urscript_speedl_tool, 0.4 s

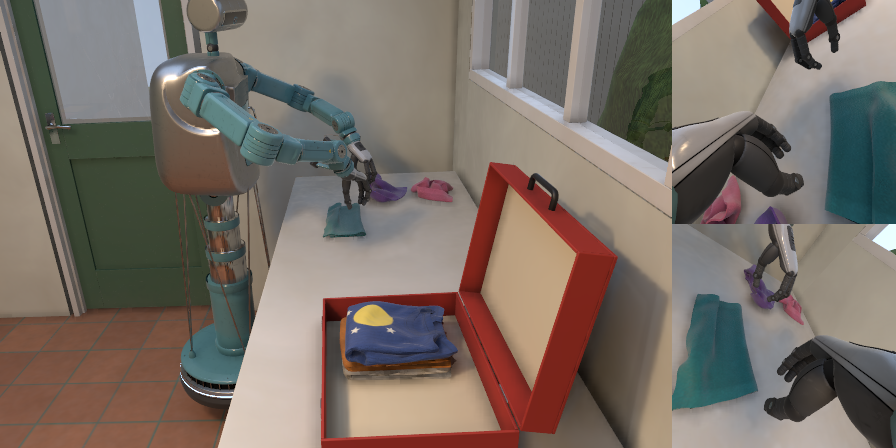R 36 622 1686, 0 100 0, 72 0 69, 37, tips 15 21 124, 21 73 125, 4 73 125. L 68 622 1925, 0 100 0, -70 0 71, 36, tips 15 -22 125, 21 -72 125, 4 -72 125. Base. Camera 749, -2 38 92, 100 5 0

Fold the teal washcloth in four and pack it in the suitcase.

speedl(in_tool([-0.001, 0.001, 0.000, 0.00, 0.00, -0.02]), a=5) # right
rq_move(154) # right
set_thumb([0.000, 0.000, 0.000]) # right
set_index([0.000, 0.000, 0.000]) # right
set_middle([0.000, 0.000, 0.000]) # right
speedl(in_tool([0.000, 0.000, 0.000, 0.00, 0.00, 0.00]), a=5) # left
rq_move(160) # left
set_thumb([0.000, 0.000, 0.000]) # left
set_index([0.000, 0.000, 0.000]) # left
set_middle([0.000, 0.000, 0.000]) # left
set_base([0.055, -0.024, 0.000])
